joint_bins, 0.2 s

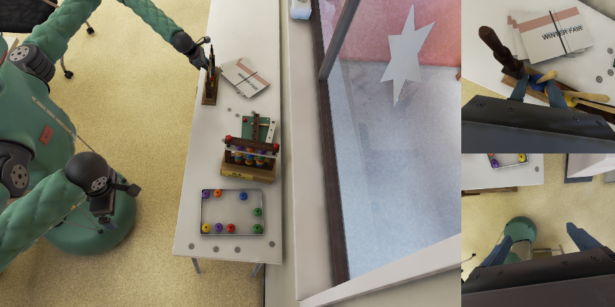R joints 7 118 20 128 128 -92 42, 470 -402 385, 0 0 -100, 0 -100 0, 110. L joints 101 68 -107 118 58 -63 64, 776 388 79, 57 5 -82, 8 -100 0, 38. Torso joints 460. Base. Camera 731 -736 1221, 7 49 -87, 99 -10 3

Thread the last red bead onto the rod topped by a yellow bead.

128 128 128 128 128 128 128 255 129 128 129 128 129 127 127 111 128 128 128 128
